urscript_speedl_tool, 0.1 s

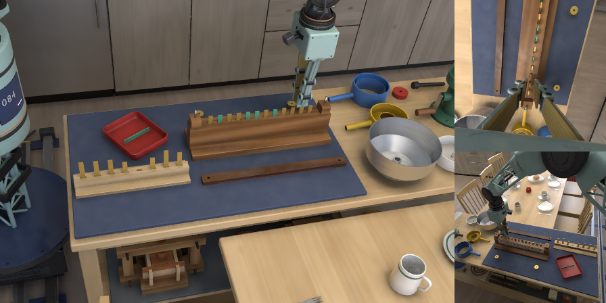R 279 922 1192, 1 100 0, -25 0 97, 18. Base. Camera 1081, 5 69 72, 100 -8 0

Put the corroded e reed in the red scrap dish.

speedl(in_tool([0.162, -0.001, 0.001, 0.00, 0.00, 0.00]), a=5)
rq_move(229)
set_base([0.000, 0.000, 0.00])
